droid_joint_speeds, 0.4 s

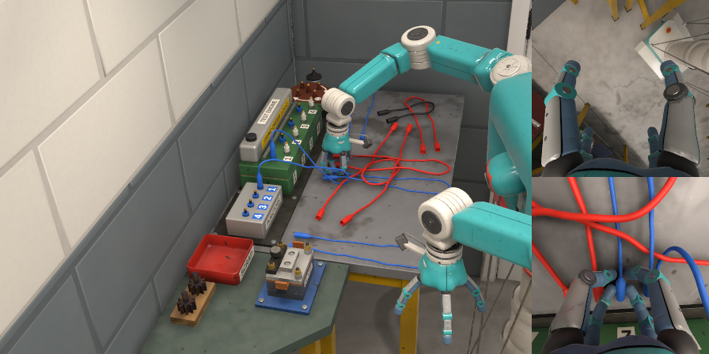R joints 66 72 -75 96 85 -73 16, 484 -386 813, 5 -2 -100, 92 40 4, 21, tips 0 -16 124, 18 0 123, 0 18 124, -18 0 124. L joints 120 97 -110 132 -71 78 -39, 328 346 984, 0 -1 -100, -1 -100 1, 126, tips 0 73 123, 73 0 123, 0 -73 123, -73 0 123. Torso joints 386. Base. Camera 528 1243 1881, 8 -83 -55, -100 -4 -9

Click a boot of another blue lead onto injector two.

[0.00, 0.00, 0.00, -0.01, 0.00, 0.00, -0.01, 0.91, 0.000, 0.014, 0.000, -0.016, 0.000, 0.000, 0.000, 0.005, 0.001, -0.004, 0.000, 0.001, 0.00, 0.00, 0.00, 0.00, 0.00, 0.00, 0.00, 0.00, 0.000, 0.000, 0.000, 0.000, 0.000, 0.000, 0.000, 0.000, 0.000, 0.000, 0.000, 0.000, 0.000, 0.000, 0.000, 0.000]
